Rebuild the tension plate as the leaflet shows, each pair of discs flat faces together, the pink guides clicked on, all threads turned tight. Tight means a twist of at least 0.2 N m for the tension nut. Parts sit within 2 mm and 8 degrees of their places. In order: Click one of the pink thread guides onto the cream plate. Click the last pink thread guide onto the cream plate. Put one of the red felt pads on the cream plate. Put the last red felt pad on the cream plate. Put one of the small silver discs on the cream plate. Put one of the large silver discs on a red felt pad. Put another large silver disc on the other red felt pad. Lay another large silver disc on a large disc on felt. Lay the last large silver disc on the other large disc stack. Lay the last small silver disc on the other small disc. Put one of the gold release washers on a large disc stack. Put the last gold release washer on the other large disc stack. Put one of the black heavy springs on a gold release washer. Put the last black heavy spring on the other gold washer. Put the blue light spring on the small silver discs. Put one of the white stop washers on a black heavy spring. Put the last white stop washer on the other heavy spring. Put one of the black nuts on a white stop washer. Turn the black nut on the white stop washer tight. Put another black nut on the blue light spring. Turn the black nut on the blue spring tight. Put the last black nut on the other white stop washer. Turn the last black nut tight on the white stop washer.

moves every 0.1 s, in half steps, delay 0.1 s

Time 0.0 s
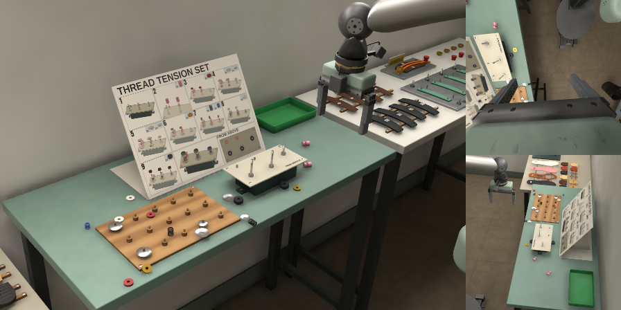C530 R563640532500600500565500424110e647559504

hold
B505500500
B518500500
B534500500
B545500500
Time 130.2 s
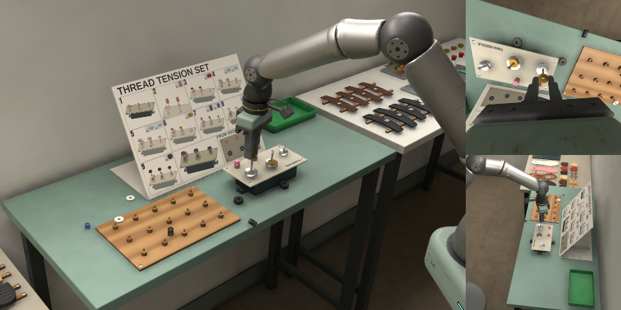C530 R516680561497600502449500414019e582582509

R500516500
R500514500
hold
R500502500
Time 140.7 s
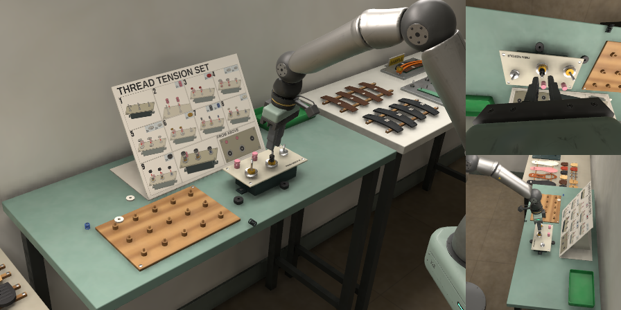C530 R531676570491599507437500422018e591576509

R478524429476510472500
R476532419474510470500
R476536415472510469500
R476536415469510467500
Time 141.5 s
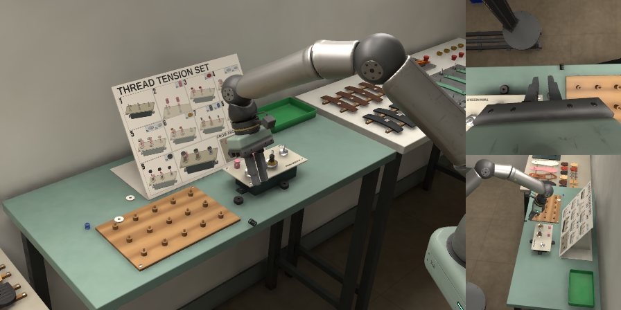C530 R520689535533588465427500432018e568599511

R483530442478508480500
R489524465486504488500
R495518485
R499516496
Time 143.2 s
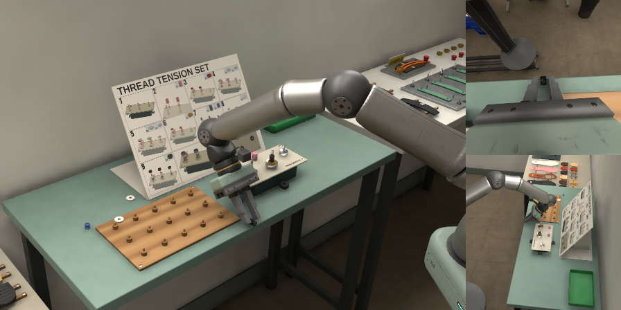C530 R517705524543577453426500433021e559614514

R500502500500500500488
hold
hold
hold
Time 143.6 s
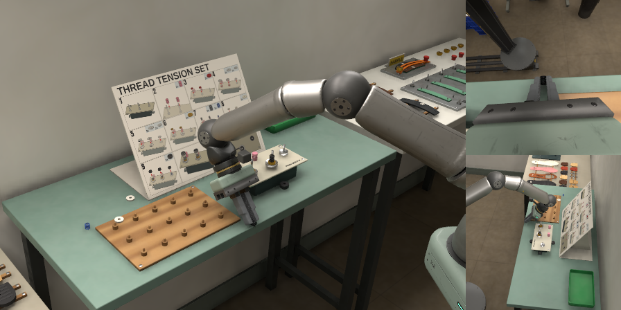C530 R517706524543577453426500433012e559615514

R500500500500500500497
R500500500500500500506
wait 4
R500480502
R500460502500500502500
R500438508507498507500
R499426516517496513500
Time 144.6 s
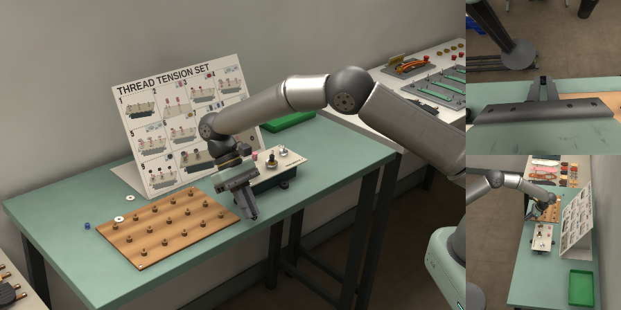C530 R517698525542579454426500432012e562609513

R500436531528492527500
R502456540538490538500
R501468547542490541500
R499476547543488543500
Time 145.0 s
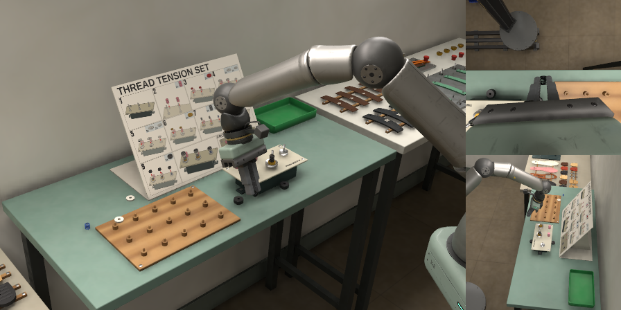C530 R517687533521596479431500428012e573589504

R499480549541488545500
R500478551542488547500
R499478549540488549500
R499478549538488550500
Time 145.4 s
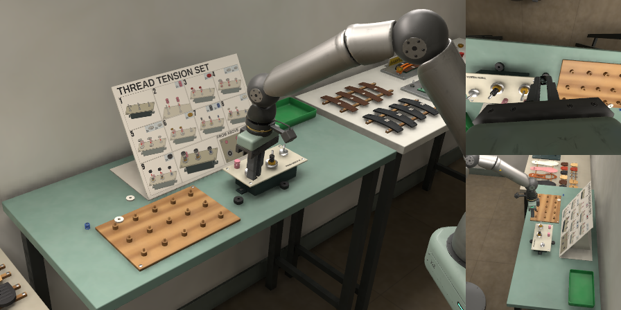C530 R517682544487599510438500422012e589575497

R497478549538490550500
R497480547536490550500
R498482545533490547500
R500482545531492543500
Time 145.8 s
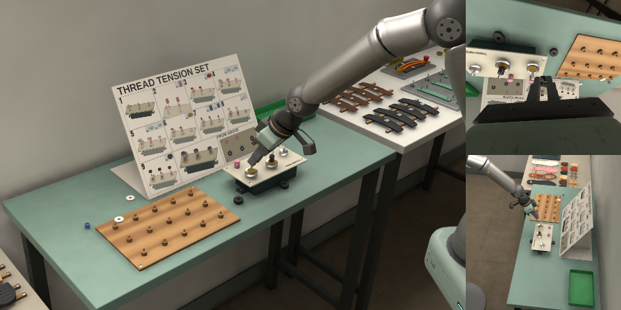C530 R517678555451581532445500417012e601568499

R499488535523492536500
R499496525515494528500
R498506513509496517500e499508525
R496510503
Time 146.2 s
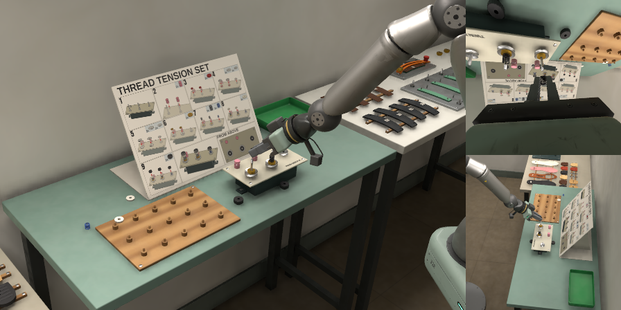C530 R517677560434564539448500414012e605569509

R498508500
hold
hold
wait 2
R500508500
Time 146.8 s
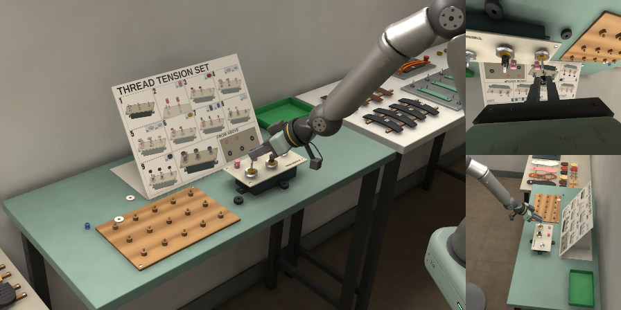C530 R517678560434564540449500414012e604569509

R500514500
R500522500
R502526500
R502530500
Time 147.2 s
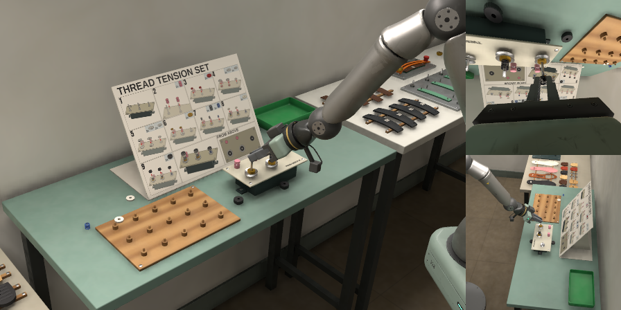C530 R517682560434564540449500414012e601571511

R500532500
R500524500
R500514500
R500506500
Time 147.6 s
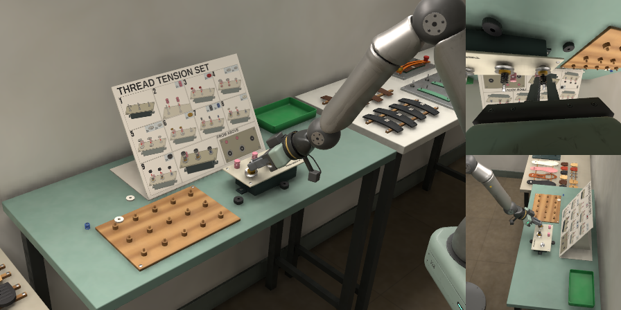C530 R517687560434564540449500414012e598573513

R500504500500500500510
R500500500500500500506
hold
hold
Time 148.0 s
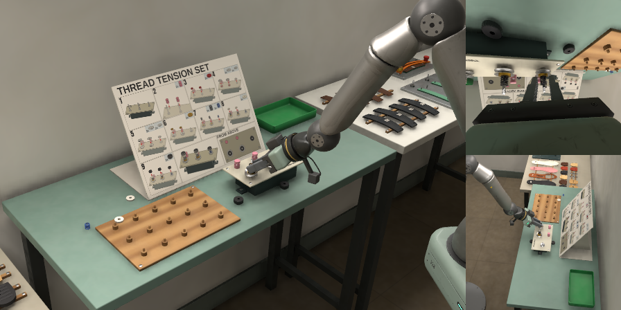C530 R517688560434564540449500414018e597574514

hold
hold
R500500500500500500491
hold
hold
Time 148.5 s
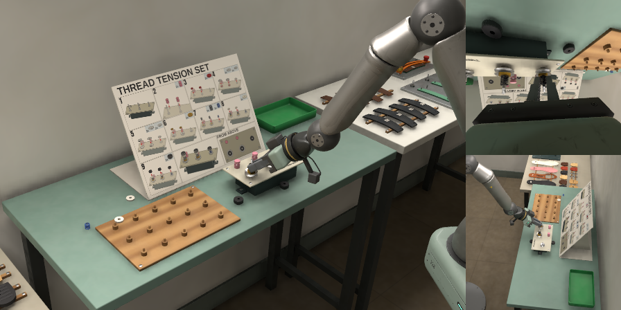C530 R517688560434564540449500414012e597574514

hold
R502500500500500500497
R504500497500500500505
R504500497
hold
R500500500500500500510
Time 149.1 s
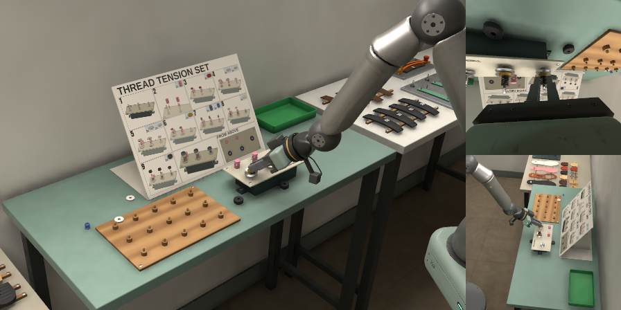C530 R517688560434564540449500414012e598573513

R500500500500500500506
hold
hold
hold
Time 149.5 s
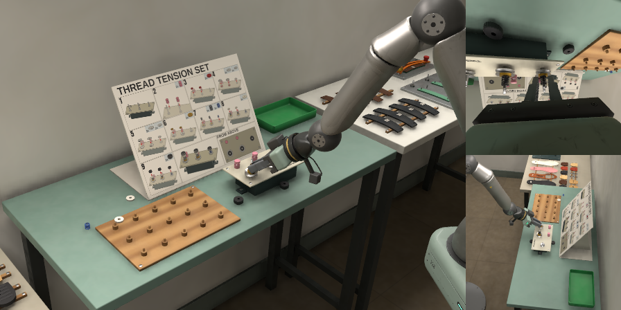C530 R517688560434564540449500414018e598573513

hold
R500480500
R500462500497500496500
R496456499488500482500
R491462498479500467500
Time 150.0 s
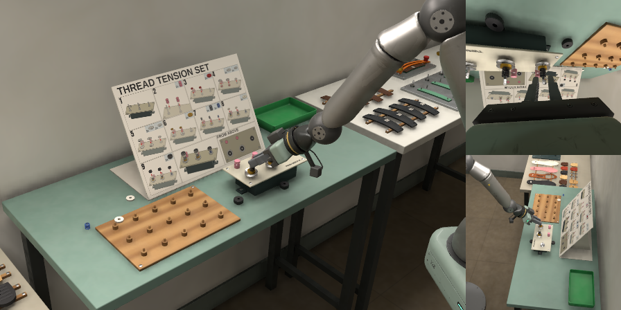C530 R517682560438569537449500414018e602570510

R487476494473502456500
R482492491468506451500
R469502486469522455500
R460502481473540464500
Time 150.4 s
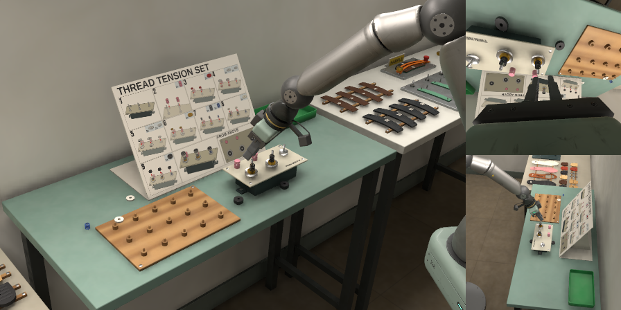C530 R513678558467592522442499419018e594573505

R452502474476550470500
R449502477475554476500
R447502478474556481500
R447502478472556483500
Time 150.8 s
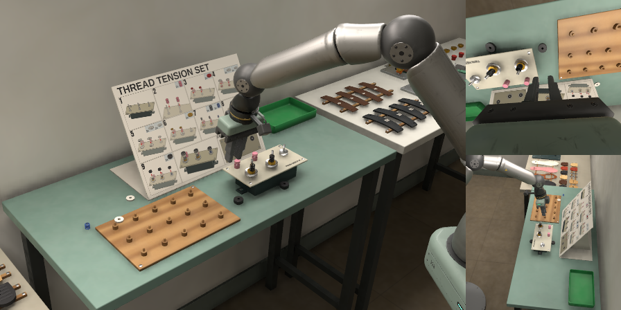C530 R501679553493599511414500448018e577585503

R447502478471556487500
R447502478469556490500
R447500478466558494500
R445502478467558498500
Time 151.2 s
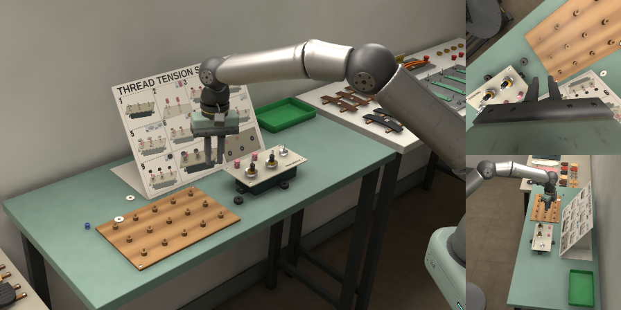C530 R489679548501599489401500490018e565602510

R445500478468556502500
R445500476469556506500
R447500478467556510500
R447500478468556512500
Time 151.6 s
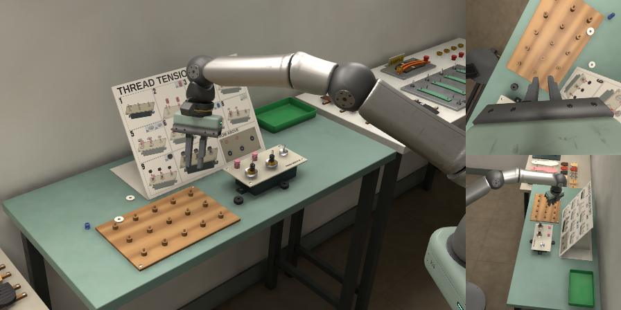C530 R477679542488594467405500532018e562612517

R445502480470558516500
R443502476473558519500
R438502473476556521500
R429508471480554522500
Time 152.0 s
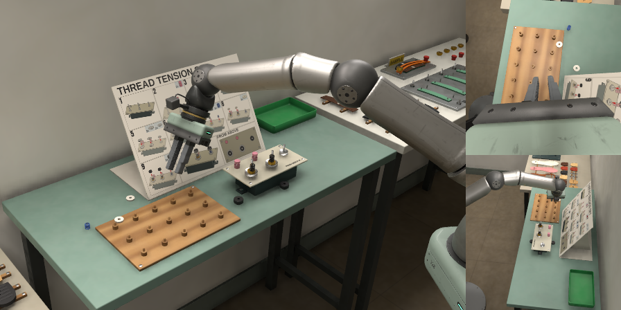C530 R464680537460582459428500569018e564609518

R421516468485546519500
R416524465489538516500
R414530464493532516500
R413528462495530515500
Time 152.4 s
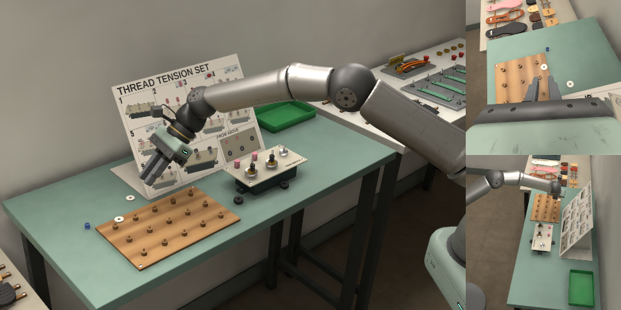C530 R449684531441573465450501587018e562611515

R411528462495530515500
R412528464497530515500
R414526464497530515500
R418526463499528515500
